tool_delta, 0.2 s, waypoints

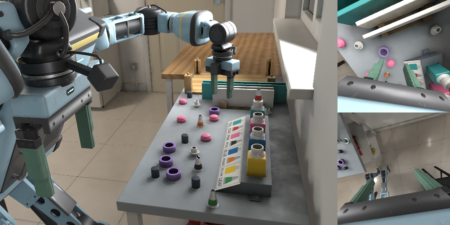R -155 245 398, 0 100 0, -23 0 -97, 110. L 165 421 1092, 0 100 -1, 68 -1 -73, 54. Base. Camera 515, -2 41 91, 100 5 0

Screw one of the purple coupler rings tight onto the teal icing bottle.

R500500500 L503471535500500476500 B500500500
